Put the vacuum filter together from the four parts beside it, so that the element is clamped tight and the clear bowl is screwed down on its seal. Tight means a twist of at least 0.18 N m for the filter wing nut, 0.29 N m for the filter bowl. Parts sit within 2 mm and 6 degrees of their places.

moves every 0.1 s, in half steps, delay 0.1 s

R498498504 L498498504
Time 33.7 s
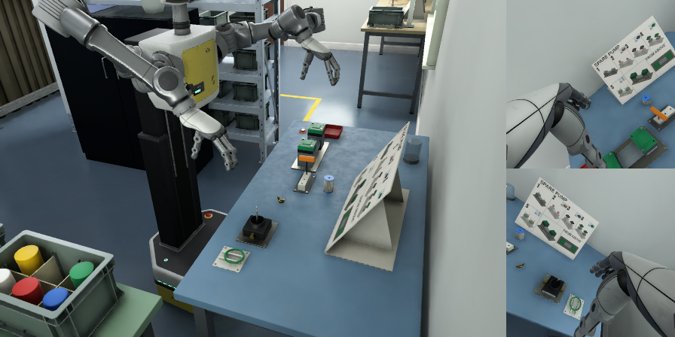C532 R468637486500600500588500453104t509490633i525612635m507613635r489613631e372544525 L555625604500600500412500547104t509510633i525388635m506387635r489387631e560593699

B501500496
B504499487
B508499474
B512498460
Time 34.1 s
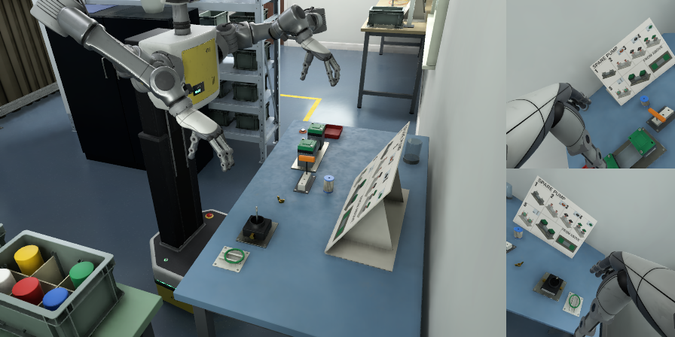C532 R465636485500600500587500451104t509490633i525612635m507613635r489613631e370544526 L554625600500600500413500549104t509510633i525388635m506387635r489387631e561593697

B516497448
B519496438
B521495431
B522495425
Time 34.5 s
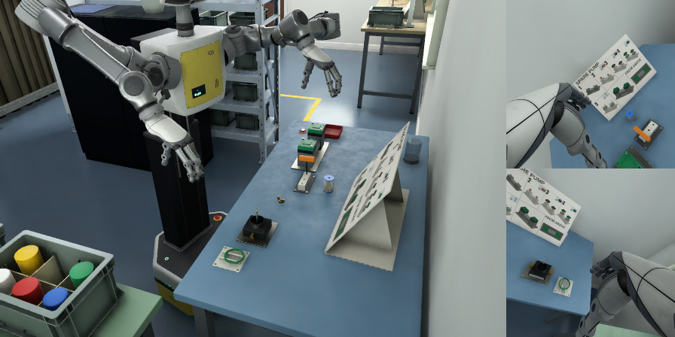C532 R444637475500600500578500438104t509490633i525612635m507613635r489613631e358544530 L551625574500600500422500562104t509510633i525388635m506387635r489387631e572594672

B523495422
B523495422
B523494424
B521495428
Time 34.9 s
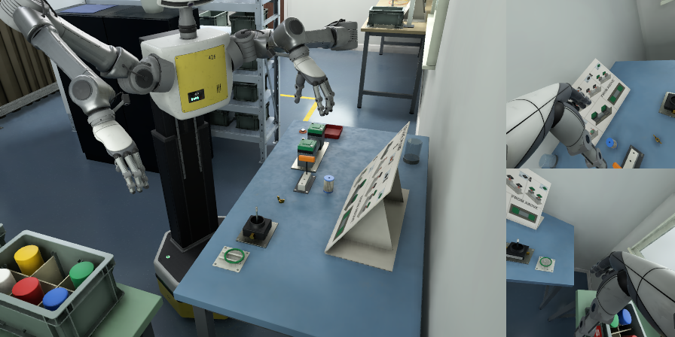C532 R412637467500600500563500422104t509490633i525612635m507613635r489613631e341544539 L538625540500600500437500578104t509510633i525388635m506387635r489387631e580593631

B519496436
L500498504 B516497446
B513497457
B509498469
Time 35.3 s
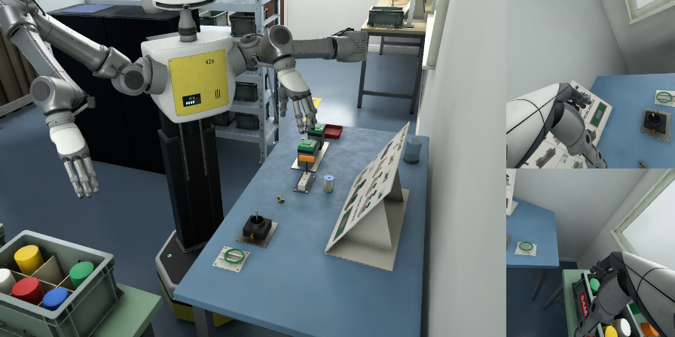C532 R386637465500600500548500412104t509490633i525612635m507613635r489613631e328544550 L522625515500600501452500588104t509510633i525388635m506387635r489387631e580593595

B505499483
hold
hold
hold
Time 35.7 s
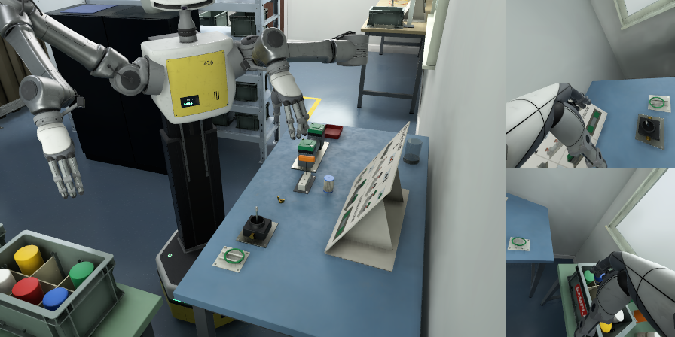C532 R379637466500600500544500410104t509490633i525612635m507613635r489613631e324544554 L518625509500600500456500590104t509510633i525388635m506387635r489387631e579593584

hold
hold
hold
Lr500502500
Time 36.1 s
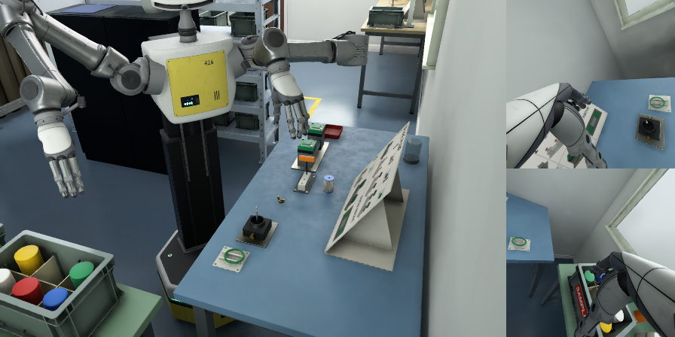C532 R379637466500600500544500410104t509490633i525612635m507613635r489613631e324544554 L518625509500600500456500590104t509510633i525388635m506387635r489387631e579593584

Lr499521500
Li501500500r499555485
Lr500562458
Lr501542445
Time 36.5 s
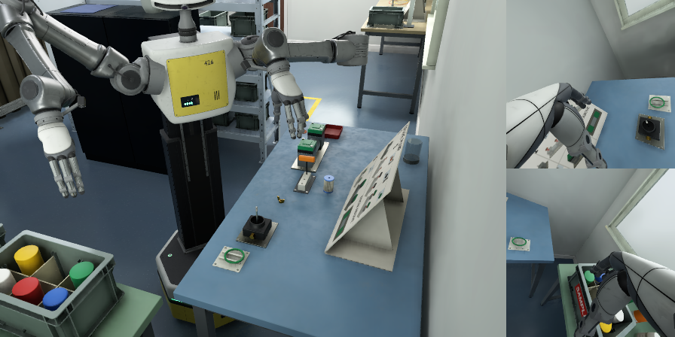C532 R379637466500600500544500410104t509490633i525612635m507613635r489613631e324544554 L518625510500600500456500590104t509510633i525388635m506387635r487430623e579593584

Lr502514459
hold
Lr500500494
L497502501t501496501i500502501m500502500
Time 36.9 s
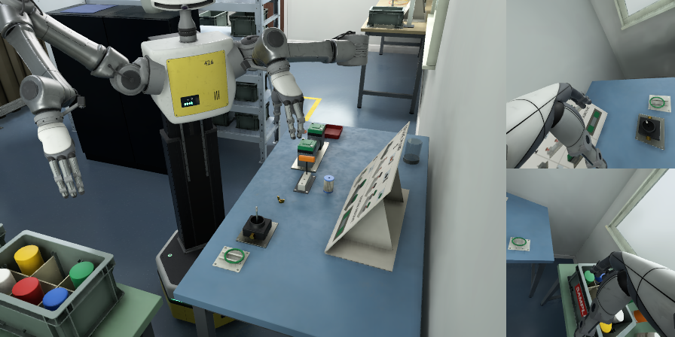C532 R379637466500600500544500410104t509490633i525612635m507613635r489613631e324544554 L518625510500600500456500590104t509510633i526388635m506387635r489457573e579593584

L484520483500506500500t501493501i500506501m500505500
L466542462500514500500t501491500i500509500m500508500
L446566439500524500500t502490500i500508499m500510500
L433580425500532500500t502490500i500505498m500511500
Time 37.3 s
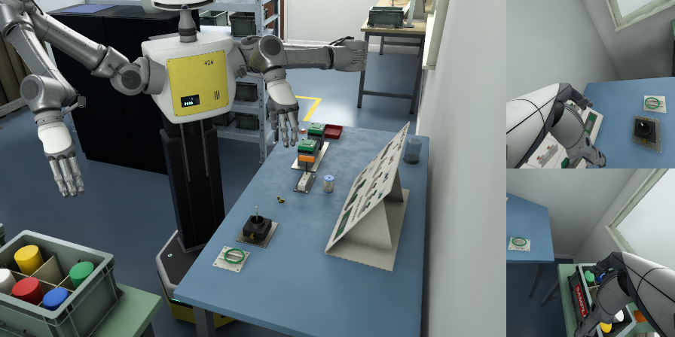C532 R379637466500600500544500410104t509490633i525612635m507613635r489613631e324544554 L513631504500600501462499593089t510501634i526397637m506394635r489457571e577597579

L428586418497538501500t501496500i500505499m500510500
L427588420497540501500t501496500i500505500m500505500e455564448
L429590420497542501500t500499500i500502500m501500500e451558450
L430592421496544503500t500492500i500503501m500502500r500499499e448556453
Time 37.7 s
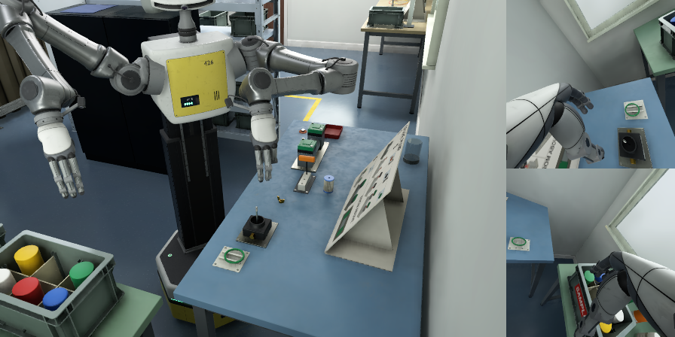C532 R379637466500600500544500410104t509490633i525612635m507613635r489613631e324544554 L498649486501600502488498599073t511494634i526404635m506405635r489457571e567609567

L431596424496544503500t500499500i500502500m500502500r500499500
L436600429496542503500t500498500i500503500
L444610438495540502500t500502500i500501500
L453614447495536502500
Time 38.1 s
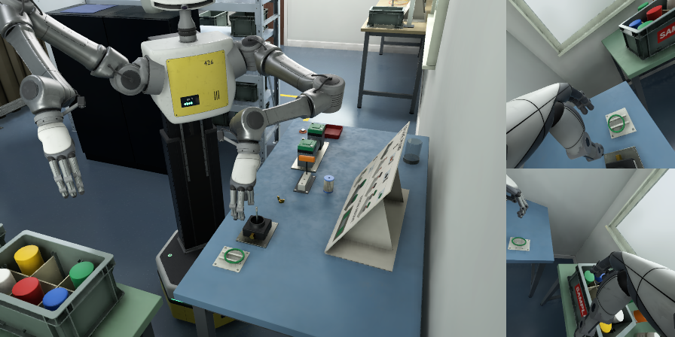C532 R379637466500600500544500410104t509490633i525612635m507613635r489613631e324544554 L484670470501600502519498598068t512491634i526406635m507406635r489456571e556620557

L470600467496526503500
L486578484496516503500
L497548496
L501524503497502501500
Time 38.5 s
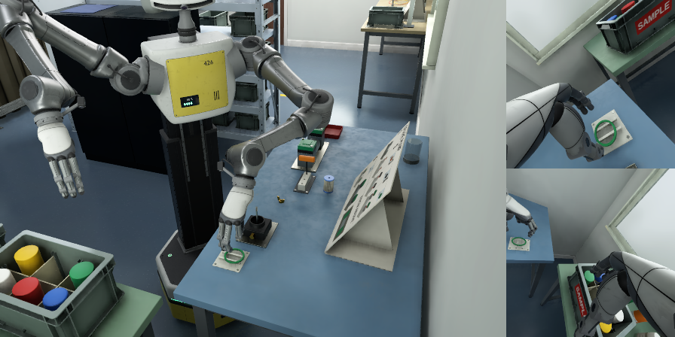C532 R379637466500600500544500410104t509490633i525612635m507613635r489613631e324544554 L478689463500600501536499593069t512491634i526406636m507406635r489456571e547631553

L501510503
Le496498495
hold
L501498503
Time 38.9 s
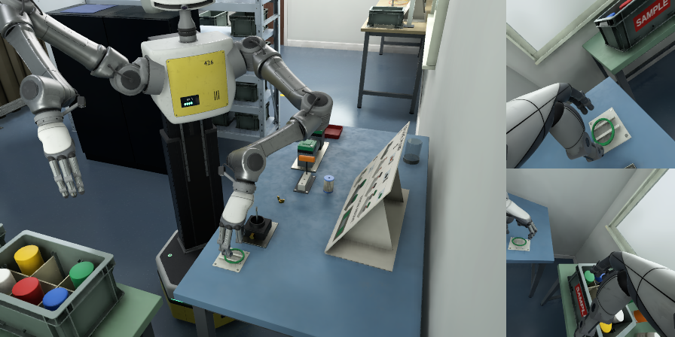C532 R379637466500600500544500410104t509490633i525612635m507613635r489613631e324544554 L479692463500600500536500593069t512491634i526406636m507406635r489456571e546633554

hold
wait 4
L500496504
hold
hold
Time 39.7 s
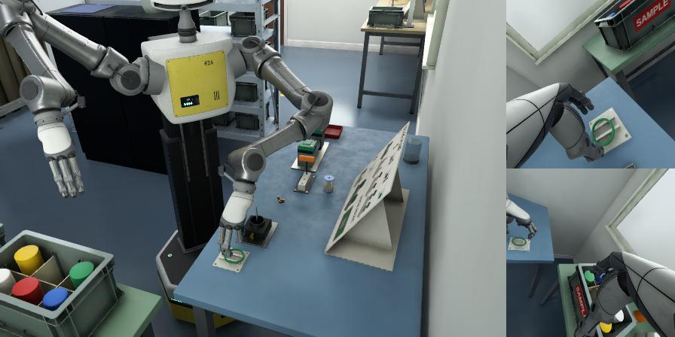C532 R379637466500600500544500410104t509490633i525612635m507613635r489613631e324544554 L478692463500600500536500593069t512491634i526406636m507406635r489456571e547633554

hold
L502522501
L500544500498500499500
L500550500
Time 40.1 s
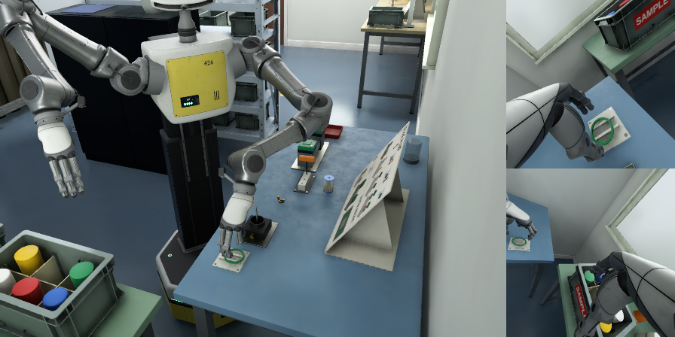C532 R379637466500600500544500410104t509490633i525612635m507613635r489613631e324544554 L478695463500600500536500593069t512491634i526406636m507406635r489456571e546634554

L502538501
L501524503
L500514504
L500506504
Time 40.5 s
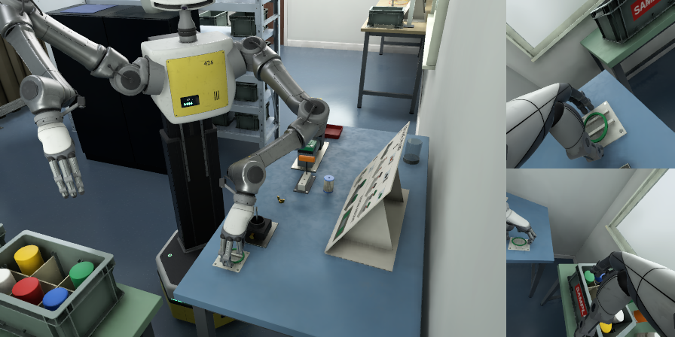C532 R379637466500600500544500410104t509490633i525612635m507613635r489613631e324544554 L478702463500600500536500593069t512491634i526406636m507406635r489456571e544640554

hold
hold
Lt501494500i499507500m500507500
hold
Lm500505500
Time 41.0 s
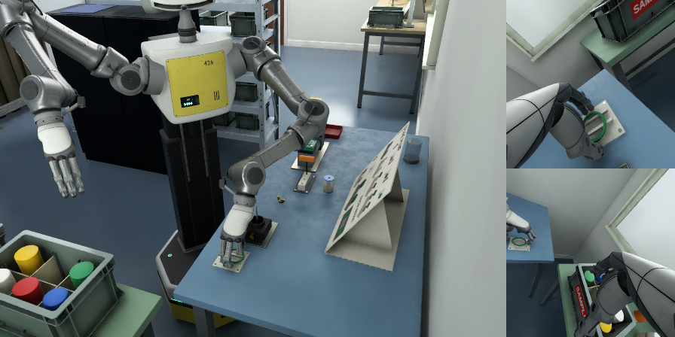C532 R379637466500600500544500410104t509490633i525612635m507613635r489613631e324544554 L478703463500600500536500593062t512489634i525410636m507410635r489456571e544640555

hold
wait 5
L501466503500502500500
L502432505
L508400515498504499500e528434494
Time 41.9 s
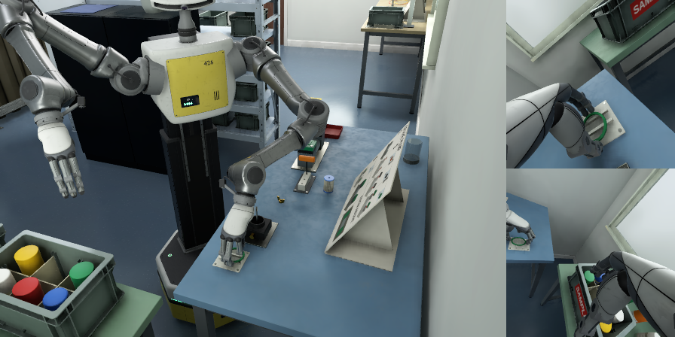C532 R379637466500600500544500410104t509490633i525612635m507613635r489613631e324544554 L478701463500600500536500593057t513486634i525413636m507413635r489456571e545639555

L517388529497508496500
L532396555498510495500
L547422583500510496500
L561460604500508496500
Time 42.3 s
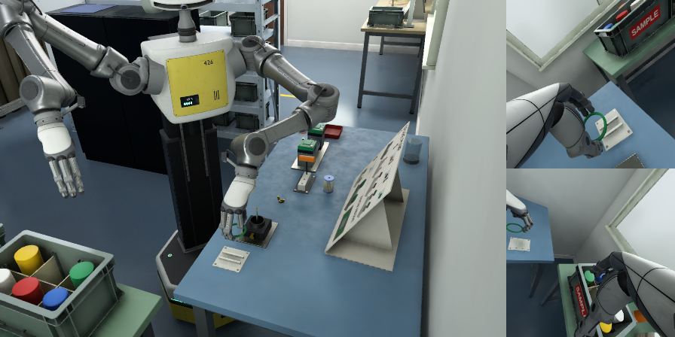C532 R379637466500600500544500410104t509490633i525612635m507613635r489613631e324544554 L482680468503600497541501591057t513486634i525413636m507413635r489456571e554626557

L566496608500508496500
L552542587
L532574557503504499500e528540546
L513574527e510540525
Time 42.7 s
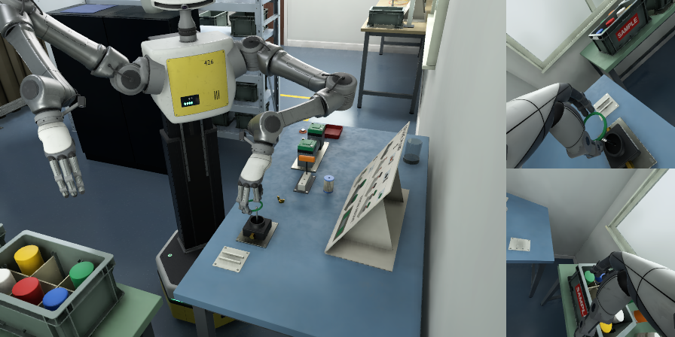C532 R379636466500600500544500410104t509490633i525612635m507613635r489613631e324544554 L494678488505600496545501589057t513486634i525413636m507413635r489456571e569625572

L506554510e498530508
L501530503
L500514504
L500504504
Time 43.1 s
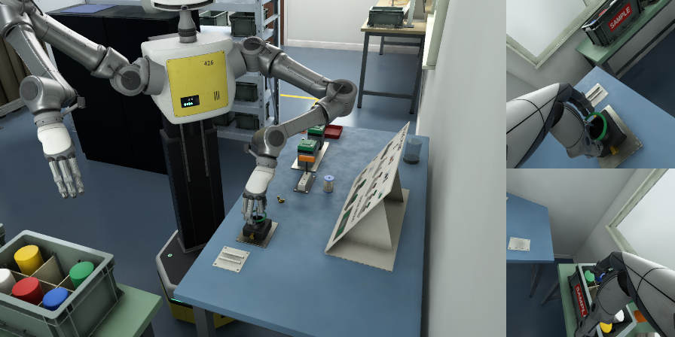C532 R379637465500600500544500410104t509490633i525612635m507613635r489613631e325544554 L495690491505600497546500589057t513486634i525413636m507413635r489456571e570632575

hold
L501500503
hold
hold
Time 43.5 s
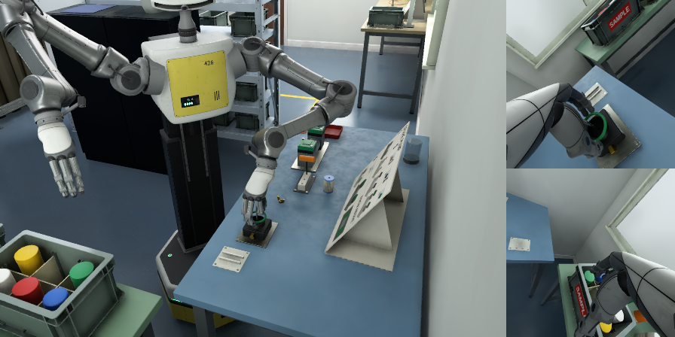C532 R379637466500600500544500410104t509490633i525612635m507613635r489613631e325544554 L495691492505600497546500589057t513486634i525413636m507413635r489456571e570632575

hold
hold
L500502500
L501506498
L500508500
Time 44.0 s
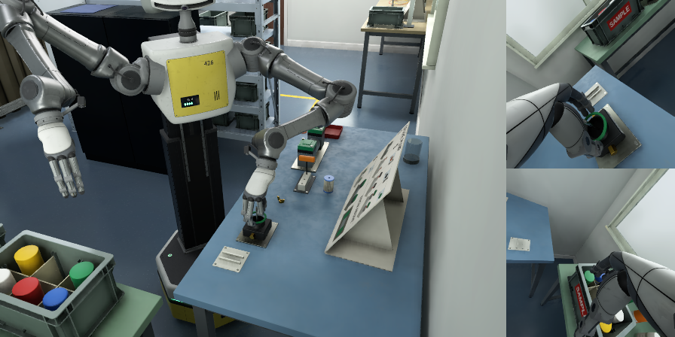C532 R379637466500600500544500410104t509490633i525612635m507613635r489613631e325544554 L495691491505600497546500589057t513486634i525413636m507413635r489456571e570633575

L502508501
hold
L504502502
hold
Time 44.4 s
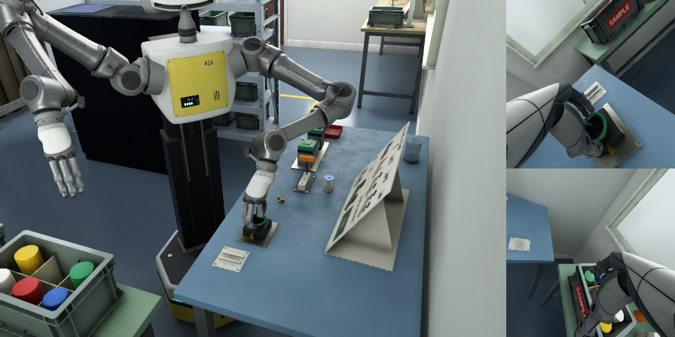C532 R379637466500600500544500410104t509490633i525612635m507613635r489613631e325544554 L495693491505600497546500589057t513486634i525413636m507413635r489456571e570634575

L504500502
L502502501
L501506503
L498508504
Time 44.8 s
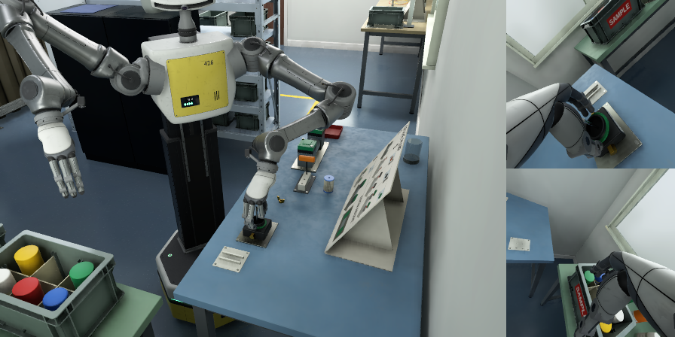C532 R379637466500600500544500410104t509490633i525612635m507613635r489613631e325544554 L496694491505600497546500589057t513486634i525413636m507413635r489456571e570634575

L500508504
hold
L501500503
hold
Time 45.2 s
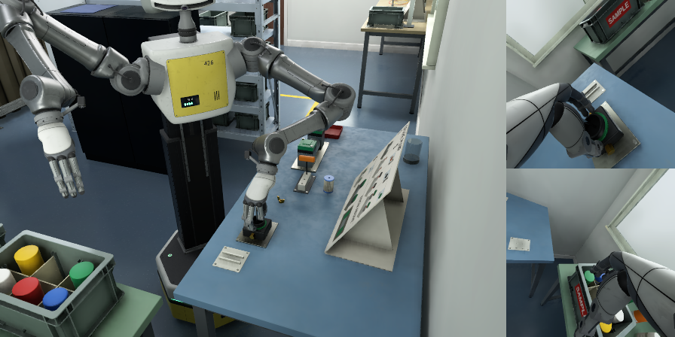C532 R379637466500600500544500410104t509490633i525612635m507613635r489613631e325544554 L495695491505600497546500589057t513486634i525413636m507413635r489456571e569636575

hold
Lt499504500i501496500m500496500
Lt499506500i501494500m500494500
Lt499505500
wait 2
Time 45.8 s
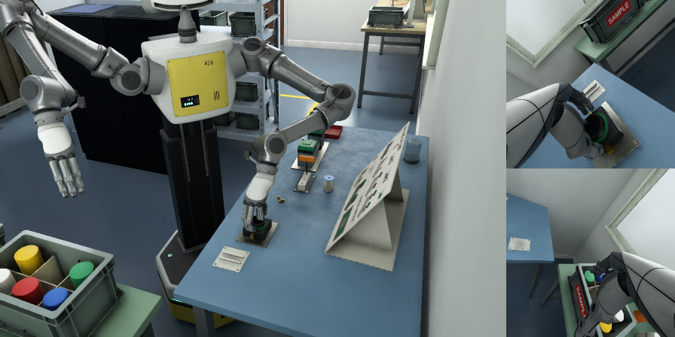C532 R379637466500600500544500410104t509490633i525612635m507613635r489613631e325544554 L495695491505600497546500589067t512491634i525408636m507408635r489456571e569636575

hold
L501480503
L501446503
L512416511
L531400527
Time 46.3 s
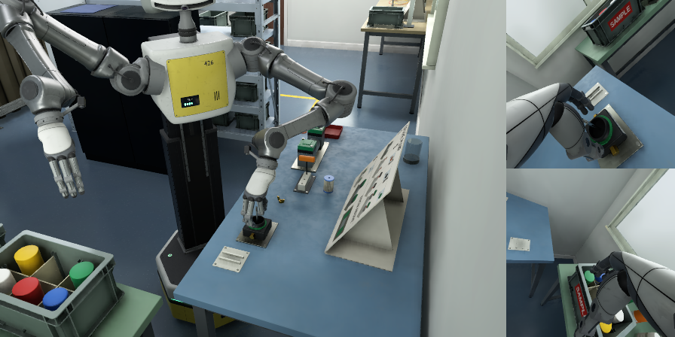C532 R379637466500600500544500410104t509490633i525612635m507613635r489613631e325544554 L496688491505600497546500589068t512491634i526407636m507407635r489456571e570633575

L559412551500498500500e550428551
L588446574501496503500e564442589
L606476591503496504500e567454615
L613492594503494504500
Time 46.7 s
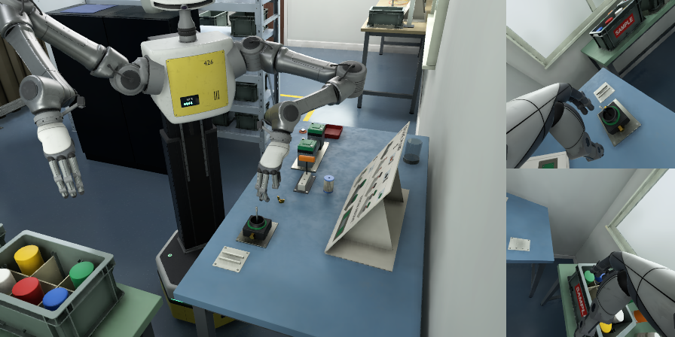C532 R379637466500600500544500410104t509490633i525612635m507613635r489613631e324544554 L509674502504600496544501590068t512491634i526407636m507407635r489456571e580619586

L612498593503494504500
L610502593505494503500
L612502593505494503500
L613502594504494502500
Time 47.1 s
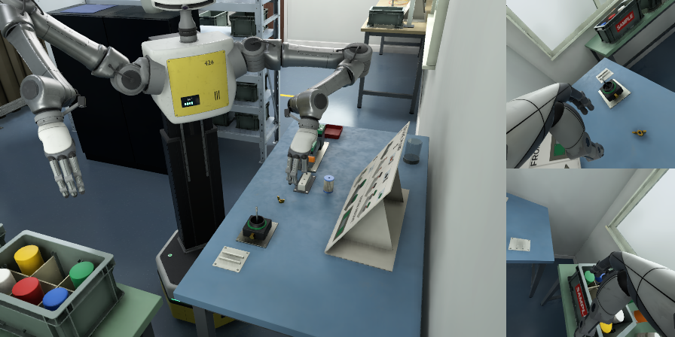C532 R379637466500600500544500410104t509490633i525612635m507613635r489613631e325544554 L532673522503600498541501591068t512491634i526407636m507407635r489456571e591611614

L612508593503496504500
L610522593503496504500
L589536575e490460576
L558550550502496501500
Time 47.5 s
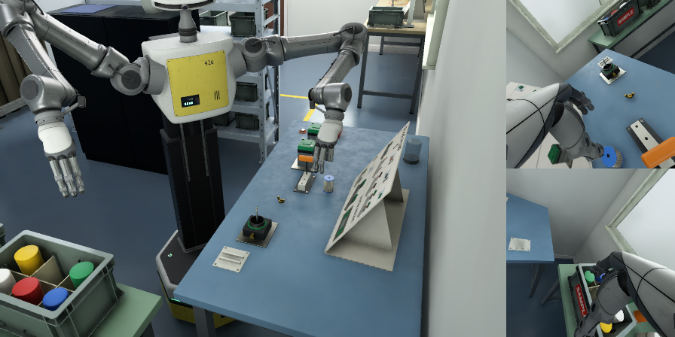C532 R379636466500600500544500410104t509490633i525612635m507613635r489613631e324544554 L555676541500600499538501593068t512491634i526407636m507407635r489456571e591600641

L528546524
L511532510
L501514503
hold
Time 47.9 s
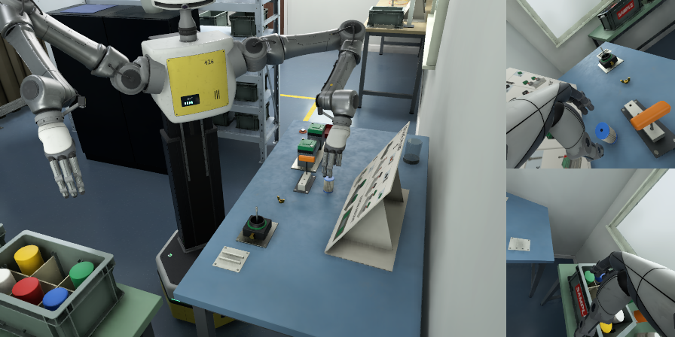C532 R380637466500600500544500410104t509490633i525612635m507613635r489613631e324544553 L560684545500600500536501593068t512491634i526407636m507407635r489456571e591599647

L498502504
hold
hold
hold
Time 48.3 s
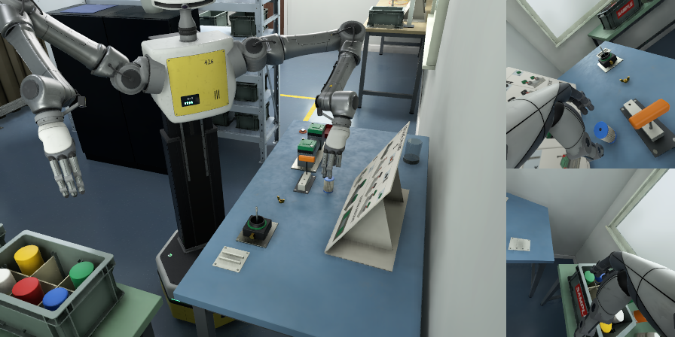C532 R379636466500600500544500410104t509490633i525612635m507613635r489613631e324544553 L560685545500600500536500593068t512491634i526407636m507407635r489456571e591600647

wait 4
L497498501
hold
hold
hold
L497526501t501496500i500503500m500503500
